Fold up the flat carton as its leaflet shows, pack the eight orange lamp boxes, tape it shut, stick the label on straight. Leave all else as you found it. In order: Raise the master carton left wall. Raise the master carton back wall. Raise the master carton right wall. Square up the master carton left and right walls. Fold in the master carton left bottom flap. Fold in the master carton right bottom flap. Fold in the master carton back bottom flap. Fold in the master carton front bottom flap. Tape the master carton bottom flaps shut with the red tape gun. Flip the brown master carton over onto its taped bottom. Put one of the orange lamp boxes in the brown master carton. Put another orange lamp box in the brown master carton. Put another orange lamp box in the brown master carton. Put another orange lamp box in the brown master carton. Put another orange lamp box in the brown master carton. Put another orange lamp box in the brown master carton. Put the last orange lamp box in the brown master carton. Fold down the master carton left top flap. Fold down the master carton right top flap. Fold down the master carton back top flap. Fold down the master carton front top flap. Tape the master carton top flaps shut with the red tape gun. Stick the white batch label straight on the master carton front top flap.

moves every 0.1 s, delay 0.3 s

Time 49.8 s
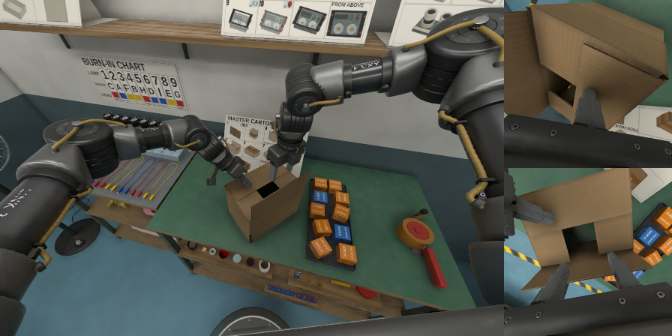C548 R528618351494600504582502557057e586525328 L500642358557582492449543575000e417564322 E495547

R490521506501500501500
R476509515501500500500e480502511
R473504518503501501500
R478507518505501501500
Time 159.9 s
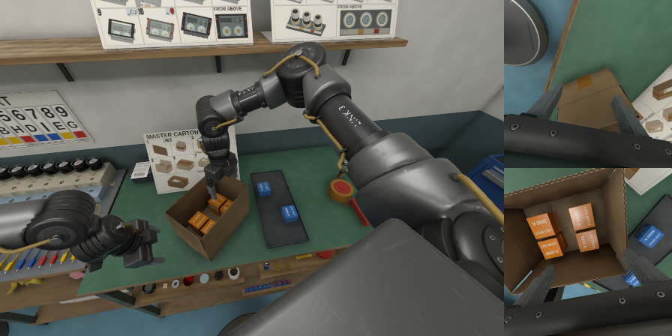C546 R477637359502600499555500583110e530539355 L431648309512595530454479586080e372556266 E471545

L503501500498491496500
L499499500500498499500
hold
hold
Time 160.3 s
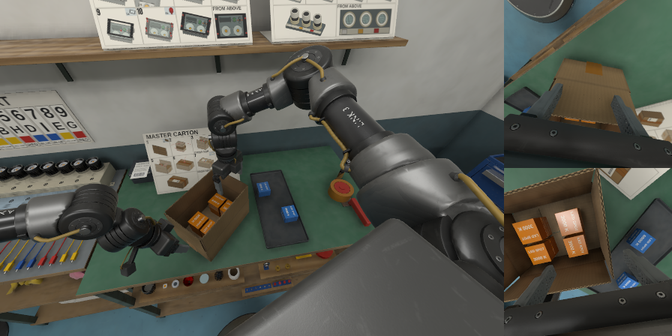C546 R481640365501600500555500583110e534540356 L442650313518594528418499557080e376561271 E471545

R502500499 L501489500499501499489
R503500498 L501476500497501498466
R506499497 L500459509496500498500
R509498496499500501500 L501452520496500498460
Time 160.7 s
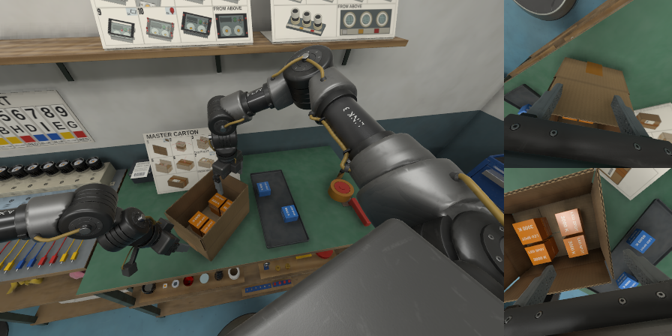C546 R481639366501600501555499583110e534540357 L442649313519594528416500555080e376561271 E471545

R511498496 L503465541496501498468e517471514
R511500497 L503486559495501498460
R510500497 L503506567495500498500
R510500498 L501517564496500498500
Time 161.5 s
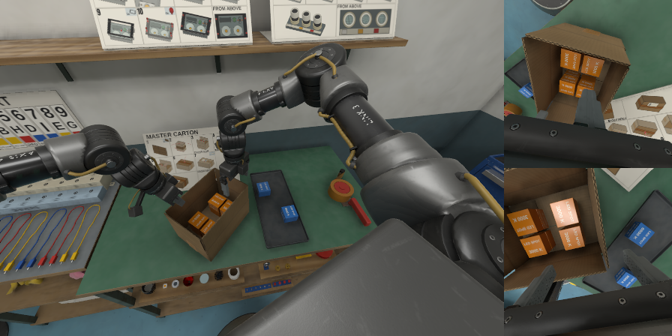C546 R487639363500600500555500583110e541539358 L443635341525595517418512555000e390550282 E471545

R505525496 L494526505
R508512494 L489511509
R512502492 L486501511
R514500490 L487499510
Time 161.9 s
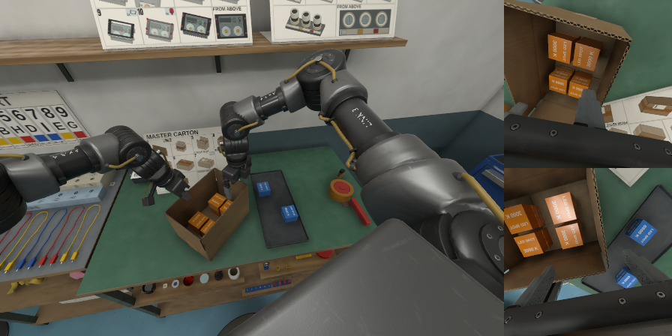C546 R489645363500600500555500583110e541543359 L443644350526596514418514555000e400557288 E471545

R514500490 L487499510
R511500493 L488499510
R500499500 L499497502
R489494508 L510492491e492490495
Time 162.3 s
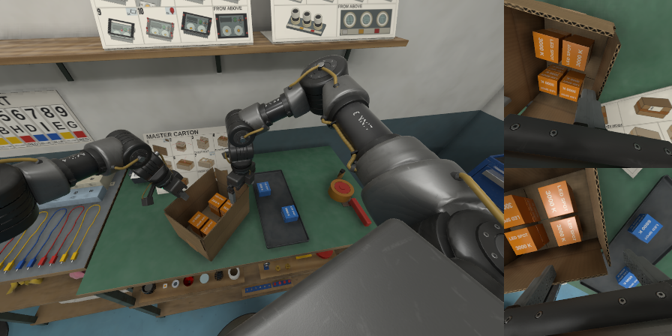C546 R493648359500600500555500583110e545545359 L438647354526596514418514555000e402559289 E471545

R483481511 L517481484
R482471510 L518472481501500500511
R487477507 L513473478502500500500
R493491503 L505480474503500501534
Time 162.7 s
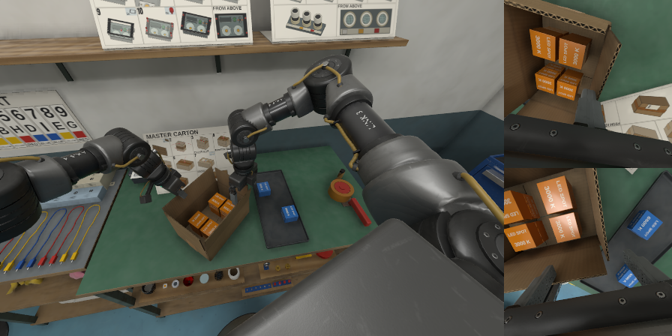C546 R493647359499600500556501583110e546545359 L438646354526596514418514555000e402558288 E471545

R493500503 L499483460503500502500
R490501504 L497482445504500502540e459486471
R489501503e489499498 L497488434504500502530e459489468
R489500502e489498498 L497499433504500501538e467498471
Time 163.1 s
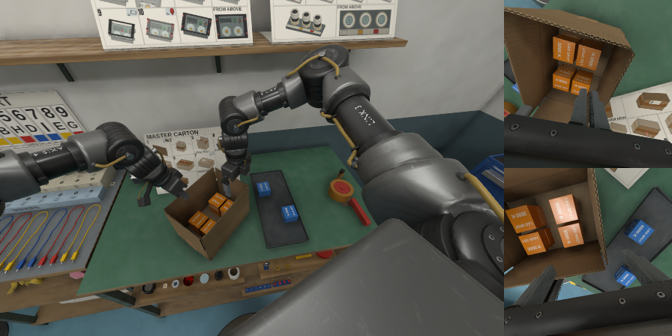C546 R488639363500600500555500583110e542540359 L443637346525595517417512555013e394552285 E471545

R490500503 L498523446503500501500
R491501504 L499543466503500501500
R492502504 L500547484503500502500
R495502504 L500535496503500502500
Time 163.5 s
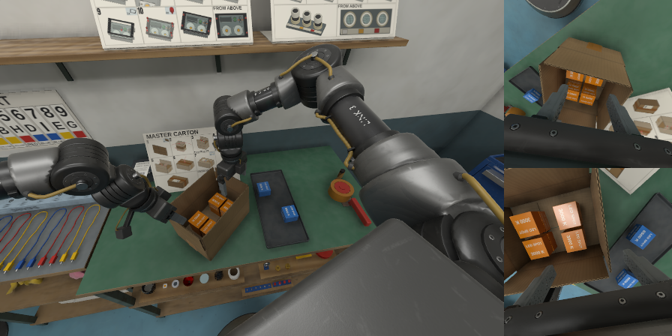C546 R484639364500600500555500583110e538540358 L442632322522595523417505555071e379548273 E471545

L500519499
hold
R500499499 L501500499501500500500
hold
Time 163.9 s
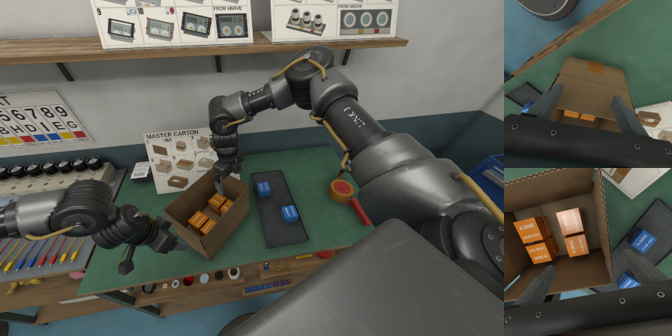C546 R481640365500600499555500583110e535541357 L442646313520594527417501555080e375561270 E471545

hold
hold
hold
hold
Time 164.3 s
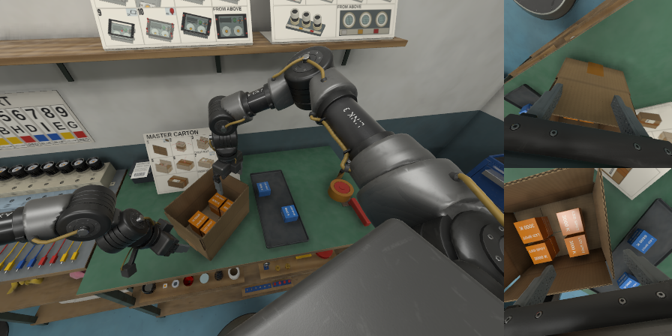C546 R481640366500600500555500583110e534541357 L441649313519594529417500555080e375563270 E471545

R500499499 L501499500
L501499500
hold
hold
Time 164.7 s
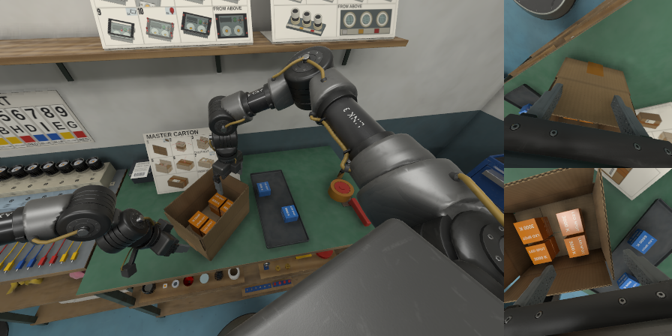C546 R481640365500600500555500583110e535541357 L441650313519594529417500555080e375563270 E471545

R501516500500501500500 L502500507500501500500
R500530499 L505500513500502500500
R495524491500501500500 L511498520501501499500
R489507484 L515496524503500498500
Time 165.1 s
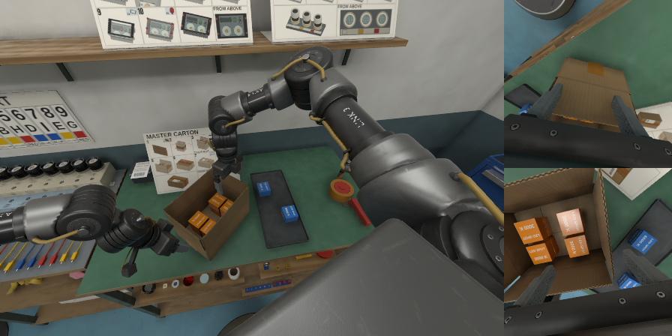C546 R481640365500600500555500583110e535541357 L442649313519594529417500555080e375563270 E471545

R486500479 L516498523506500496500e507505506
R486502478 L515503521509500494500
R486507478 L515510521511500493500
R486510480 L515515521511500493500
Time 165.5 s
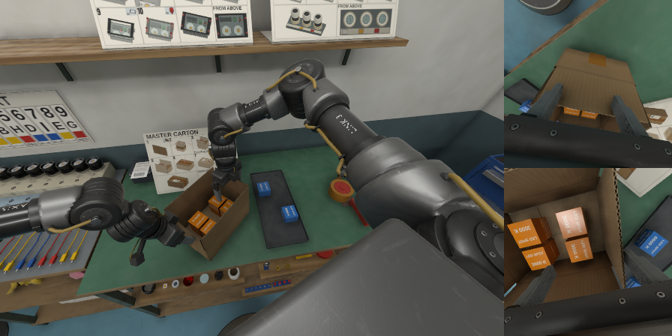C546 R479648362500600500556500583110e532546356 L445649320521593530418500557080e379563273 E471545

R487513482 L513519520511500493500
R489515484 L511521517511500492500
R490517485 L508520512510500493500
R491518487 L505518507509500494500
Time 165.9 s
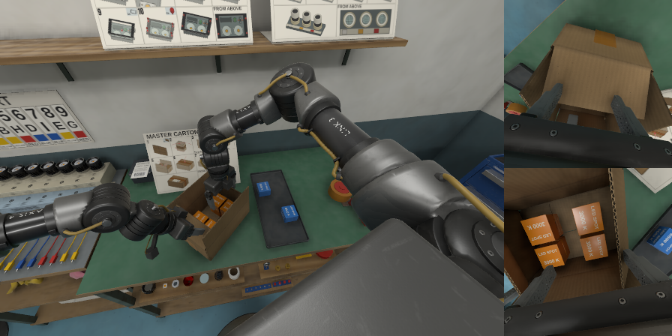C546 R474650355500600500557500582110e526549356 L452652329529586542418500557080e380571273 E471545

R492519489 L502515504507500495500e496522486
R494519491 L501513502506500496500e497517488
R495519493 L500510500504500497500
R496518495
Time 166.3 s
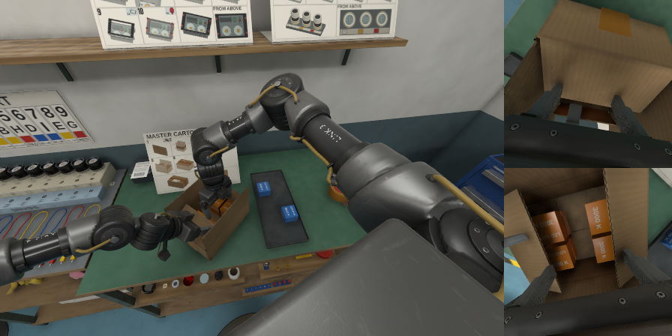C546 R470656349500600501556499583110e521553354 L455659334537576553418500557080e378584267 E471545

R497516496 L499504499
R499514497 L498500497499500500496
R499510498 L490486488499500500500
L480470478497500501473
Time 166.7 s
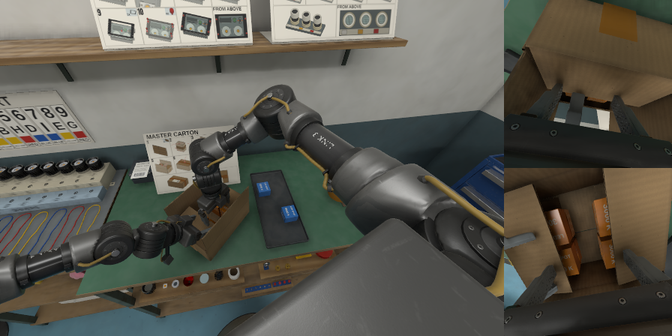C546 R468663346500600501556499583110e518559353 L456662335540570558418500557080e377590263 E471545

L475460480493500503500e480455497
L475457488488500505468
L476459499486501506500
L476464507485501505479
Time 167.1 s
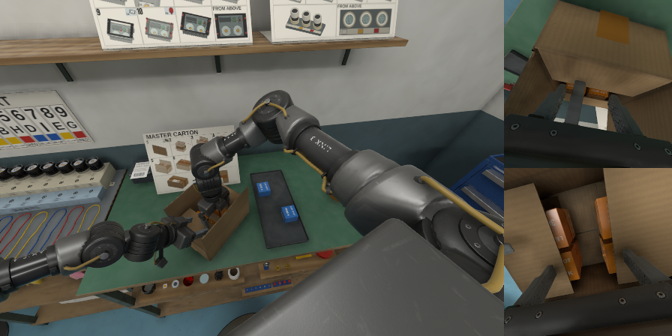C546 R467667346500600500556500583110e517562352 L452657330540572557418500557062e372586259 E471545

L476475523486500503500
L475485539488500500490e518475523
L476494551490501499500e526485529
L477499555491501499495e534489533
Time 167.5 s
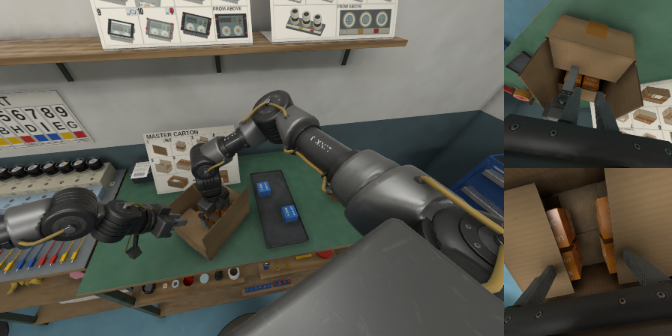C546 R467666346500600500557500582110e517562352 L442641329535583544418504557018e369564263 E471545

L482508546492501499500
L487517533494500499500
R500502499500500500500 L494529516
L500533504
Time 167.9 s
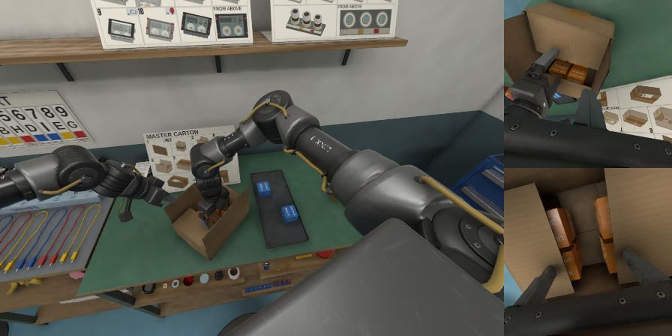C546 R467666346500600500557500582110e517562352 L434638344536588532419513557000e379557274 E471545

L509516495500500500500
L517493492499500499500
L523489489498500497500
L524501487497500495500
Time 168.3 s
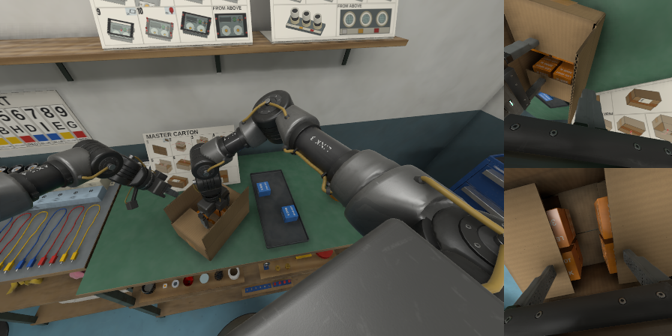C546 R467666346500600500557500582110e517562352 L430647356537589525419518556000e389563281 E471545

L524510486496500493500
L523514487496500493500
L522519488496500494500
L520523489496500494500
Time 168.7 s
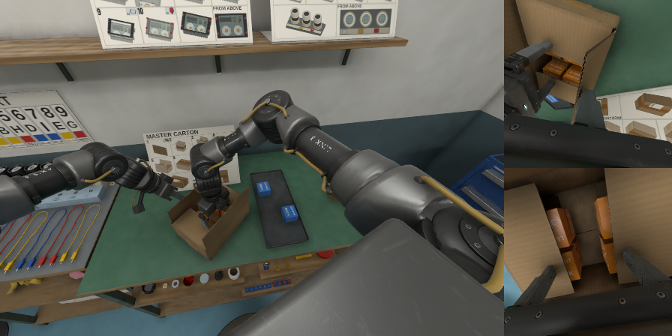C546 R467666346500600500557500582110e517562352 L437646352540589523419522555000e388563281 E471545

L516525491496500494500
L513525493496500494500
L509522495497500495500e507515502
L506519496497500495500
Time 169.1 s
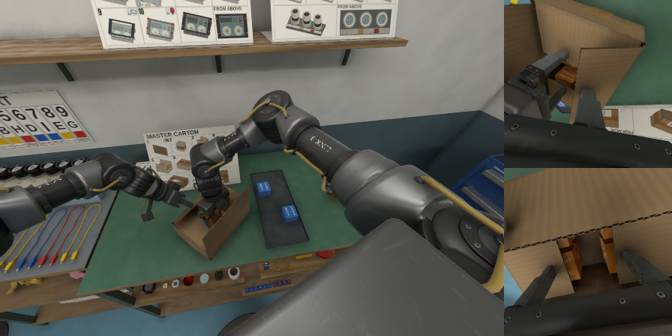C546 R467666346500600501557500582110e517562353 L445652347547586518422532554000e389570281 E471545

L503516497
L502514498498500498500
hold
hold
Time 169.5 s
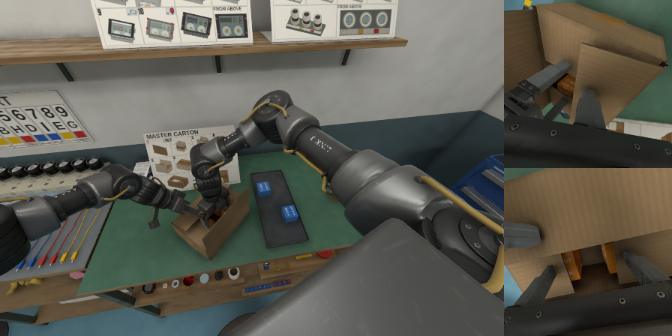C546 R467666346500600501557500582110e517562352 L448659345553584515424539552000e391576280 E471545

hold
R503479502500500500490e504481503 L501505499
R505456504500500500476 L501506499
R507442507
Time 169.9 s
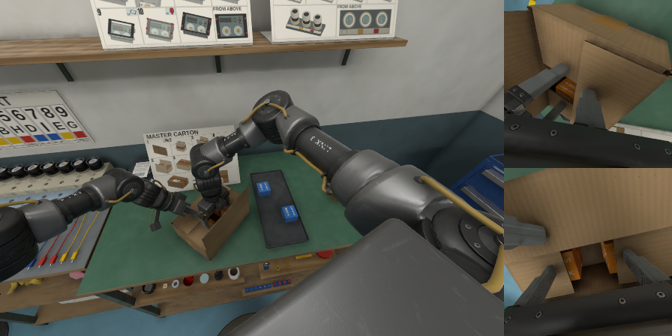C546 R467666346500600500557500582110e517562352 L449663344555582513425542551000e393578281 E471545

R511444507499500500463
R520454504500500503500
R531468499501500507460
R543484492502500512460
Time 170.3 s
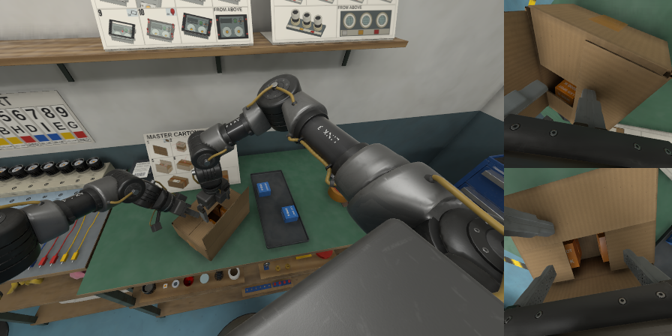C546 R469653347500600501556500583110e521551354 L449664344555582513425542551000e393579281 E471545

R549495489502499514463
R542508489502499512500e562510507
R526519493501499508500
R510530497
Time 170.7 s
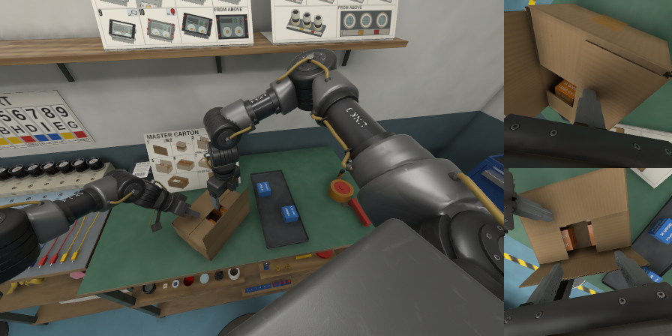C546 R480639347490599503556503583077e540541358 L449664344555582513425542551000e393579281 E471545

R499532501500500501500
R487513502
R477492503502500501500
R472489505504501503500
